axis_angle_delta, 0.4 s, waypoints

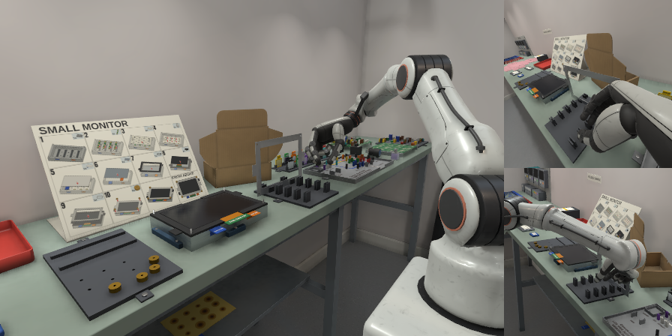R 536 -295 108, -29 62 -73, 91 42 0, 19, tips 22 46 177, 33 87 178, 9 87 178, -14 57 93, -30 55 84. Base. Camera 30 610 339, 66 -71 -25, -73 -68 -2

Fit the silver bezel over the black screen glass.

position: 4.7 -5.0 -0.1; rotation: 0.68 0.17 -0.71 26.0; thumb: 0.0 0.0 0.0; middle: 0.1 0.0 0.0; ring: 0.0 0.0 0.0; little: 0.0 0.0 0.0
base: 0.0 0.0 0.0
